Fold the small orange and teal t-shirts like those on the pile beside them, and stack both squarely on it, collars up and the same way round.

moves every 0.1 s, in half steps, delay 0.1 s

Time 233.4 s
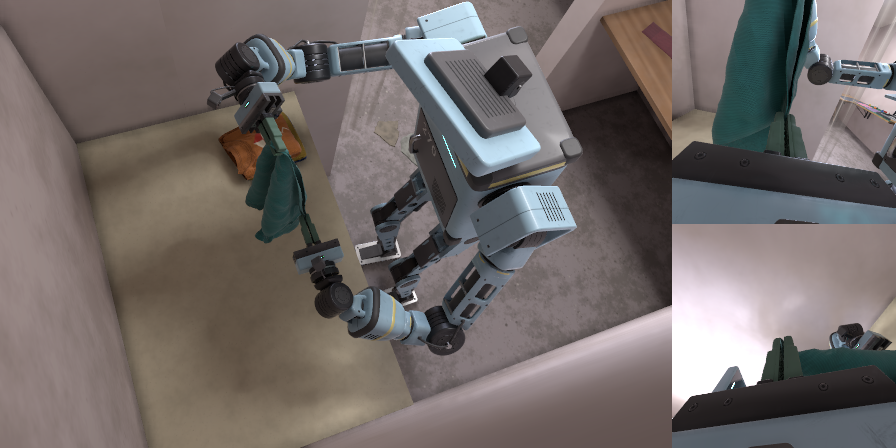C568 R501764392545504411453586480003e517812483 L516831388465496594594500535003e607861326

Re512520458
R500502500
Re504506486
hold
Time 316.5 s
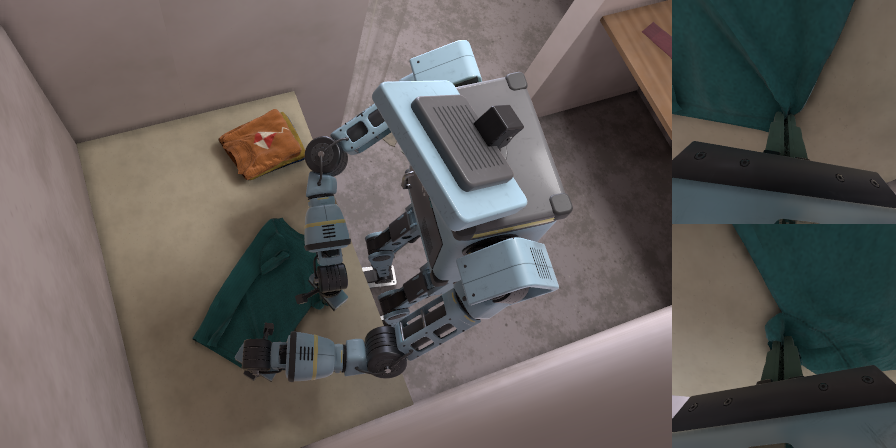C568 R537916357499600500433500575003e530836430 L492916308500600500587500450003e569853310

R496476503498498495500 L497490501498498499500
R496468503498498495500 L495484502496498500500
R498466504498498495500 L496482503
R495466506497496496500 L496484503496500500500
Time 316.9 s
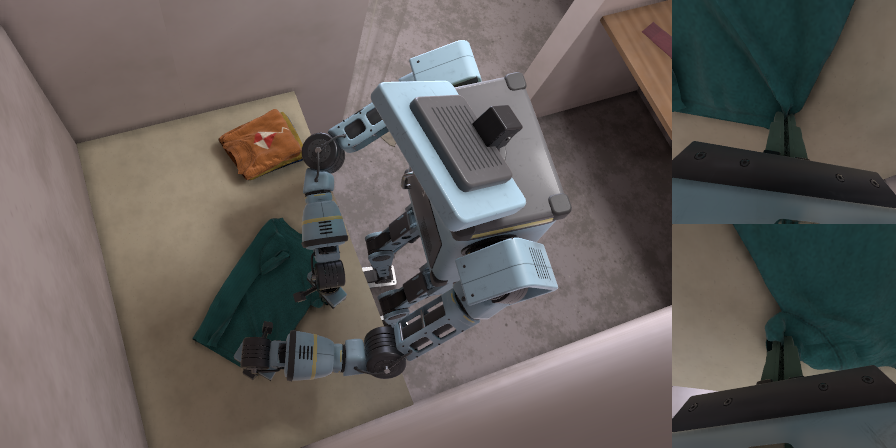C568 R537911358502600499433502574003e527833433 L491913308500600498587499451003e569853310

R486464509496496495500 L495484502496498500500
R478466511497496494500 L493484505496498500500
R472470515498496495500 L493486505496500500500
R469472516497496496500 L490488506496500500500
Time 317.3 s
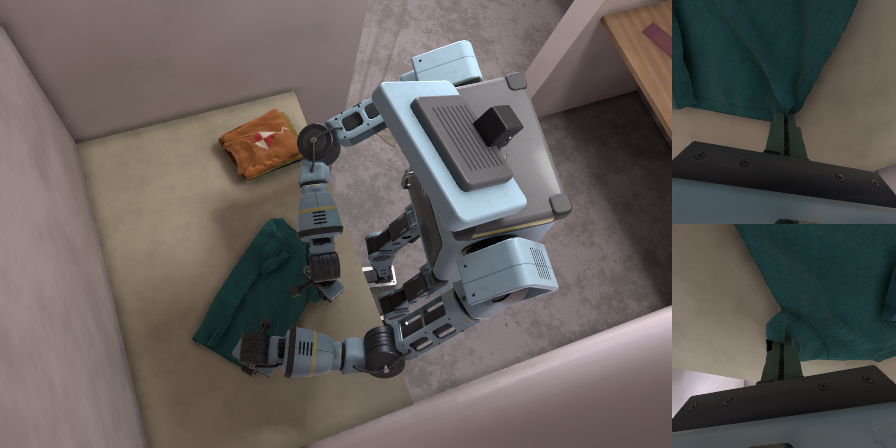C568 R533903360506600497431506572003e524830437 L490909309500600495588498452003e567852310

R466476518496496495500 L490488506496500500500
R462478521496496495500 L490490506496500500500
R459482522496496495500 L488490505496500500500
R460488520496496495500 L487492507496498500500
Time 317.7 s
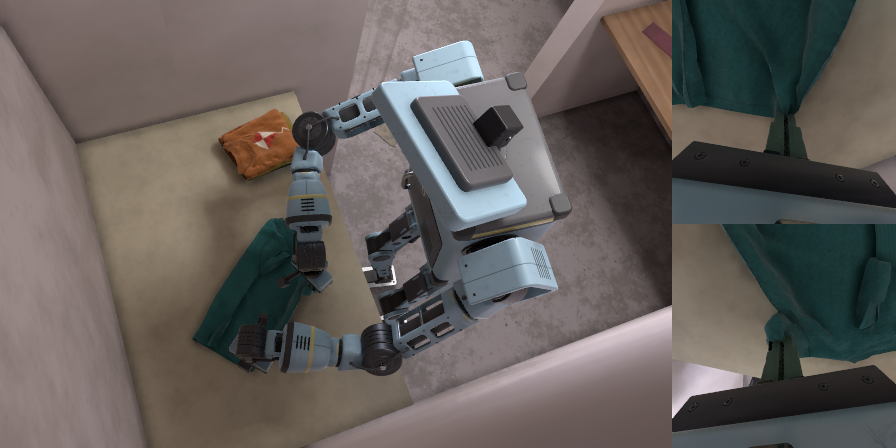C568 R526898364508599495429510570003e521827442 L488907310499600492587497452003e566851311

R460494520497496496500 L487496507496498500500
R459496522497496496500 L488498505496500500500
R459498522497496496500 L488498505496500500500
R460502520496498495500 L489500508496500500500
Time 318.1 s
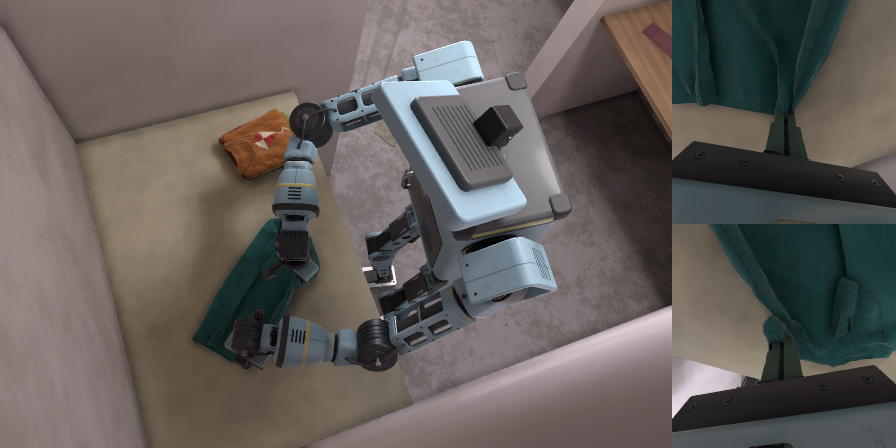C568 R516896369512599492427514567003e519826449 L485906312500599488588495452003e562849314

R462508521496498495500 L489502508496500500500
R465512520497496496500e498498512 L488504505496500500500
R464516517497496496500 L488504505496500500500
R463522519496496495500 L490508506496498500500
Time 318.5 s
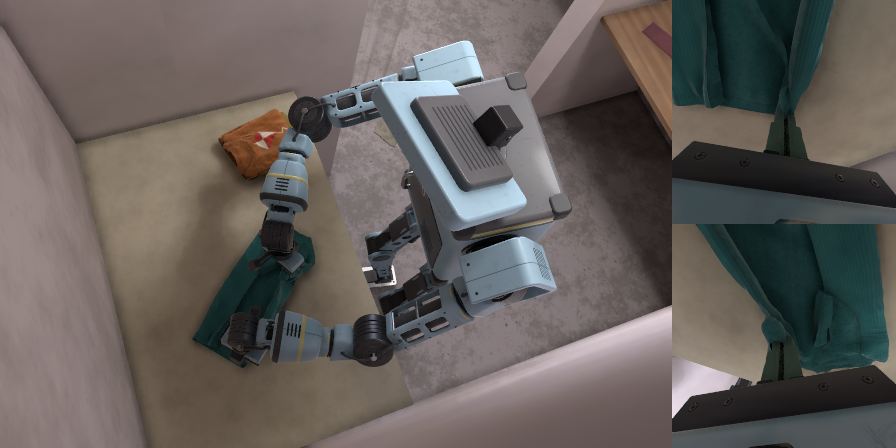C568 R508898373515598490426518565003e519826452 L482906313499599485588493453003e560847317

R465530520496496495500 L491512504494498499500
R467532517495496497500 L491514504493500501500
R473532513495496497500 L491514504495500502500
R483528511496496498500 L496516503
